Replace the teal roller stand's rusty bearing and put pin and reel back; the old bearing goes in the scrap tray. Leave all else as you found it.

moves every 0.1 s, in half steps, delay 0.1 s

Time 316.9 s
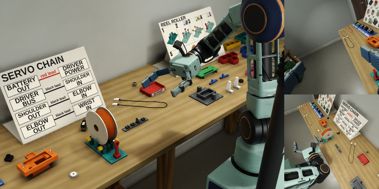C531 R515668538431526433436521574138e588592524

hold
R498500500
R492504501500502498500
R484508502502504496500
R471514502504506497500
R461518505507508495500
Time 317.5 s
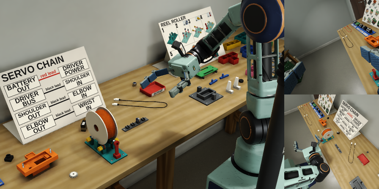C531 R512669538430528435438521576138e587592524

R451522508509512491500e501498494
R441522507509516491500e503498492
R434524508509518491500e499498490
R428526509511522489500e498498488
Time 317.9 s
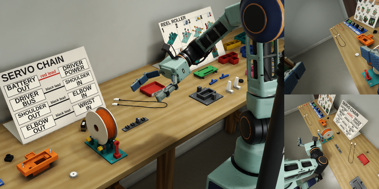C531 R501674540426536443446520582138e586592523

R422526510512526487500e498496486
R422524510510528487500e496496483
R424522508510530487500e496496481
R427520507510534487500e499494480
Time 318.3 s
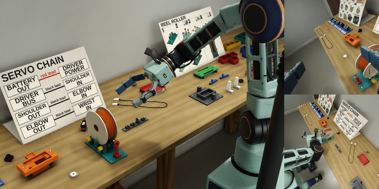C531 R483680542421547460464518592138e585592521

R431516503510536487500e499494478
R439516500508538487500e499496478
R446514497508540487500e499496478
R459510493505540489500e497496477
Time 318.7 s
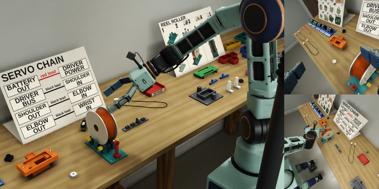C531 R467684542419558488495514599138e585591518

R471508490505538489500e497496477
R483510490506538487500e498496482
R494510497504540488500e500498488
R506508513503542490500e498500500
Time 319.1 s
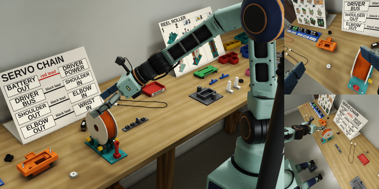C531 R462686540424564510522511597138e584590515

R517508524502542488500e497500508
R523506523499538490500e497502510
R530508516499534490500e498502512
R533506512502532488500e498504512
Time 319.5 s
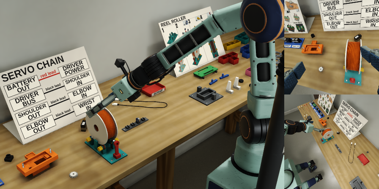C531 R467688545437570534554507584138e584590516

R535504509502530488500e496504512
R534504504501526490500e499502510
R532502504501522492500e499502510
R526502501499518492500e499502508
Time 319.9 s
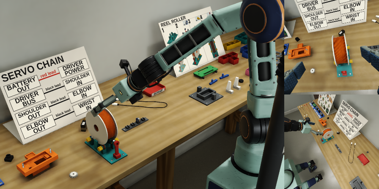C531 R474689547449573545569503573138e584591518

R520500499499514494500e499502506
R514500498501508496500e499500506
R508500501e499500504
hold
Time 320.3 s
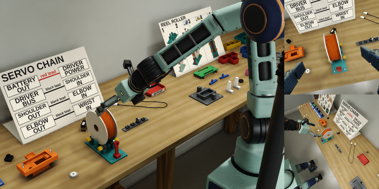C531 R478689546456575549575500566138e583591519

hold
hold
R495508505500500500496
R488518513500502500484
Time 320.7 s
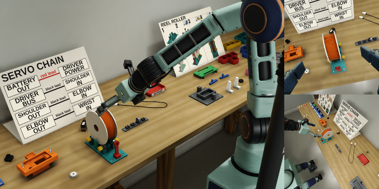C531 R477690547456575549575500566136e583591520

R477538523
R467554534500500500473
R460566541
R460570543502500500462
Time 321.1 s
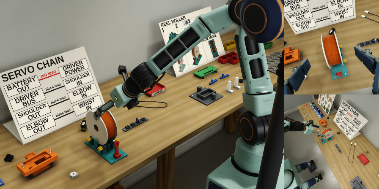C531 R471700554457576549575500566105e572598535

R463566540e446550562
R467556534500500500472e457546551
R478540527e471532535
R486524516
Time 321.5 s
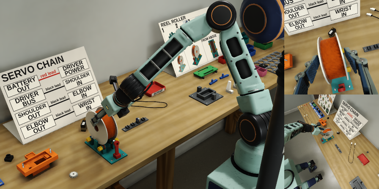C531 R464713562458576550576500565068e562608545

R495510507
hold
hold
R500500500500500500472
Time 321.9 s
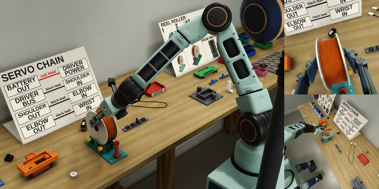C531 R463714563457576550576500566068e561609547

hold
hold
hold
hold
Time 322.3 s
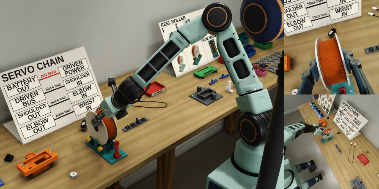C531 R463714563457576550576500565051e561609547

hold
hold
hold
R500488500
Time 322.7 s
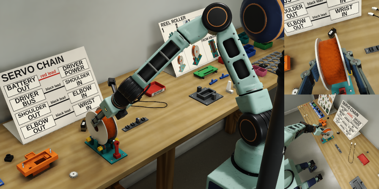C531 R463714563457576550576500565051e561609547

R498476500
R496450499
R488436496502500502500
R457450490504502502500
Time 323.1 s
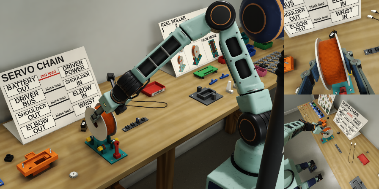C531 R462705563457576549575500566051e564606543

R420476482504504502500
R400500475504506502500
R402508475503504504500e413558503
R404510476503504504500
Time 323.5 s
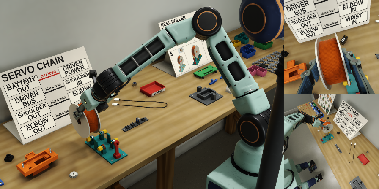C531 R440704558459574553579499562051e547615544

R410516480503504504500
R426530482505502505500
R447544487503502504500
R469550492
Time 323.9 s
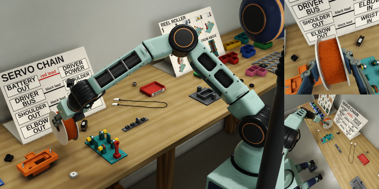C531 R426711555459573555580499560051e531628540

R486550496
R498542498
R502528500
R502518498
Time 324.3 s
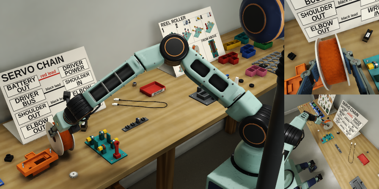C531 R424721554459572555580500560051e527633540

R502512498
R500506500
hold
hold
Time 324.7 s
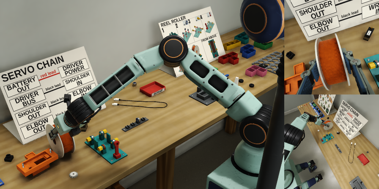C531 R424722554458572555580500560051e527634540

R500506500502500500529
hold
hold
hold
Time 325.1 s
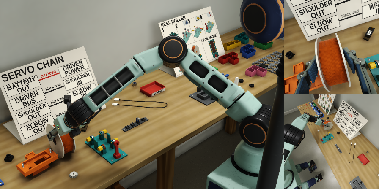C531 R424723554458572556580500560077e527635540

hold
hold
hold
hold
